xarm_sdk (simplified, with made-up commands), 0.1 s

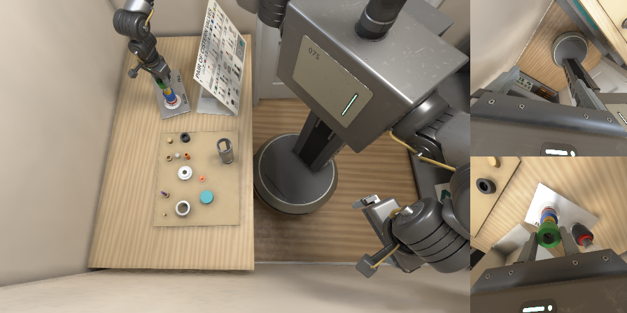R 408 -534 173, 0 0 -100, 35 -94 0, 43. L 304 317 471, -11 0 -99, -23 -97 3, 110. Base. Camera 530 178 1045, -17 -29 -94, -79 62 -5
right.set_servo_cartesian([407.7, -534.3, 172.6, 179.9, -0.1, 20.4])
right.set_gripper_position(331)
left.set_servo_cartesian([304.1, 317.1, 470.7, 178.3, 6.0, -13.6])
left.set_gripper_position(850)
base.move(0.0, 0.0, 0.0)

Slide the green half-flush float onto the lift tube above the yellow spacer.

right.set_servo_cartesian([407.7, -534.3, 149.7, 179.9, -0.1, 20.4])
right.set_gripper_position(246)
left.set_servo_cartesian([304.2, 316.9, 470.9, 178.3, 5.9, -13.6])
